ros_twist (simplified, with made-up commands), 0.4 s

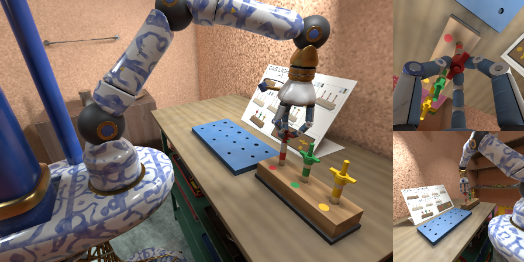R 528 -163 172, -7 3 -100, 100 2 -7, 17, tips 0 -20 146, 15 8 145, -12 7 145. Base. Camera 102 -544 456, 33 83 -45, 92 -40 -6

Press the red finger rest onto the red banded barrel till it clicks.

twist: {linear: {x: 0.001, y: 0.000, z: -0.027}, angular: {x: 0.00, y: 0.00, z: 0.00}}
gripper: {position: 0.002}
thumb: {thumb_x: 0.000, thumb_y: 0.000, thumb_z: 0.000}
index: {index_x: 0.003, index_y: -0.001, index_z: 0.002}
middle: {middle_x: -0.003, middle_y: 0.000, middle_z: 0.003}
cmd_vel: {linear: {x: 0.000, y: 0.000}, angular: {z: 0.000}}
